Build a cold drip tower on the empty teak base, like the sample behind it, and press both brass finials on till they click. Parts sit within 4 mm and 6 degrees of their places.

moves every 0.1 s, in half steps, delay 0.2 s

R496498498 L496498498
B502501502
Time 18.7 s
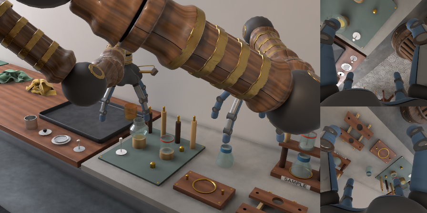C524 R564617494500600500424500565195t500390679i609500679m500609679r391500679e555553390 L467635559500600500576500435195t500610679i610500679m500390679r390500679e452573456

B507505507
R496498503 L496500503 B514510514
B521515521
B527519528
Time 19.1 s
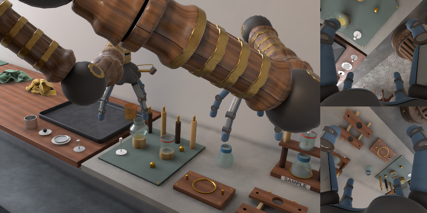C524 R563617498500600501423499564195t500390679i609500679m500609679r391500679e556553393 L464634562500600500577501436195t500610679i610500679m500390679r390500679e451573458

B532523533
B536526537
B538528540
B539529541
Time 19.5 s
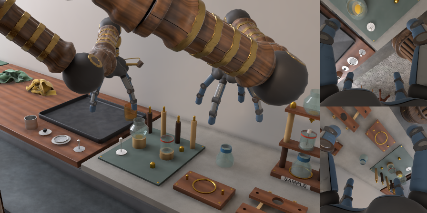C524 R554617529500600500418500557195t500390679i609500679m500609679r391500679e556553420 L450635584500600500582500443195t500610679i610500679m500390679r390500679e447572477

B539529541
B538528540
B536526538
B532524535
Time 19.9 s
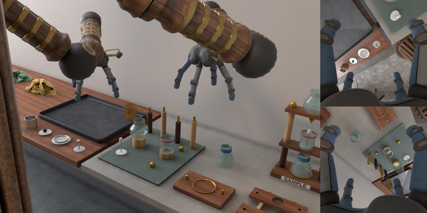C524 R535617573500600500410500545195t500390679i609500679m500609679r391500679e552553470 L424635613500600500590500456195t500610679i610500679m500390679r390500679e435573509

B528521530
B523516524
B517511517
B509507511
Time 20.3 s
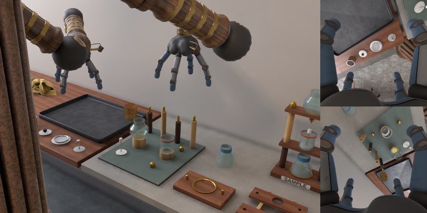C524 R518617601500600499407500536195t500390679i609500679m500609679r391500679e545553499 L404635630500600500593500464195t500610679i610500679m500390679r390500679e425573527

hold
hold
hold
hold
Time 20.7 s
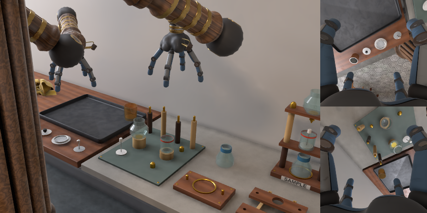C524 R514617606500600500406500534195t500390679i609500679m500609679r391500679e543553505 L400635633500600500594500466195t500610679i610500679m500390679r390500679e423573530

hold
hold
hold
hold
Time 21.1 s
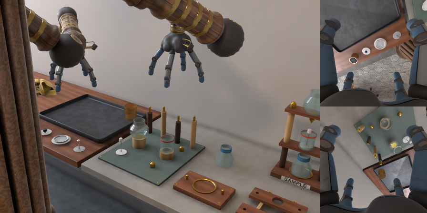C524 R515617605500600500406500534195t500390679i609500679m500609679r391500679e543553505 L400635632500600500594500466195t500610679i610500679m500390679r390500679e423572530

hold
R503490493t500504500i496500500m500496500r504500500 L494498495
R511486490t500509500i491500500m500491500r509500500 L487498494
R523498484500508500500t500512500i488500500m500488500r512500500 L482500491
